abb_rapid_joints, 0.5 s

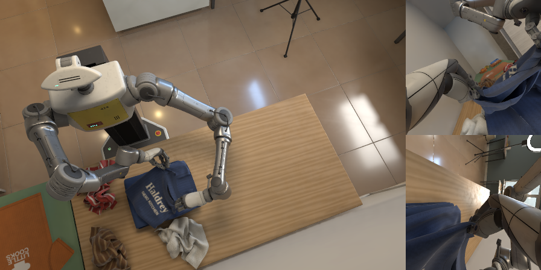R joints 117 12 -127 122 -20 -37 77, 383 198 996, 63 32 -71, -57 81 -14, 0, tips 17 41 135, 24 55 136, 7 53 136, -11 51 132. L joints 33 55 -26 93 133 -67 -73, 587 207 992, 0 -63 -78, 0 78 -63, 0, tips 17 -41 135, 26 -54 136, 7 -54 136, -11 -51 132. Torso joints 783. Base. Camera 773 261 2459, -31 11 -94, 33 94 0
T_ROB_R: MoveAbsJ [116.9,11.7,-127.5,122.1,-20.3,-36.6,76.6], vmax, fine, tool0;
T_ROB_R: g_MoveTo 0.0;
T_ROB_R: Set_thumb [16.9,41.2,135.4];
T_ROB_R: Set_index [23.7,54.7,135.8];
T_ROB_R: Set_middle [6.6,53.3,136.3];
T_ROB_R: Set_ring [-11.2,51.3,131.7];
T_ROB_L: MoveAbsJ [32.9,54.8,-26.0,92.6,132.8,-67.2,-72.9], vmax, fine, tool0;
T_ROB_L: g_MoveTo 0.0;
T_ROB_L: Set_thumb [16.9,-41.2,135.4];
T_ROB_L: Set_index [26.3,-54.2,135.8];
T_ROB_L: Set_middle [6.5,-53.6,136.4];
T_ROB_L: Set_ring [-11.3,-51.4,131.8];
Set_torso [782.8];
Set_base [0.0,0.0,0.0];

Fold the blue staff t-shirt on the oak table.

T_ROB_R: MoveAbsJ [115.4,21.8,-123.3,125.5,-23.3,-29.0,78.0], vmax, fine, tool0;
T_ROB_R: Set_thumb [19.6,67.6,124.6];
T_ROB_R: Set_index [21.1,38.9,129.6];
T_ROB_R: Set_middle [5.8,44.8,131.9];
T_ROB_L: MoveAbsJ [38.1,58.5,-29.1,100.1,130.3,-62.1,-63.6], vmax, fine, tool0;
T_ROB_L: g_MoveTo 0.6;
T_ROB_L: Set_thumb [19.5,-67.4,124.8];
T_ROB_L: Set_index [21.8,-40.7,130.6];
T_ROB_L: Set_middle [5.8,-44.8,131.5];
T_ROB_L: Set_ring [-11.3,-52.3,131.8];
Set_base [0.2,-0.1,0.0];
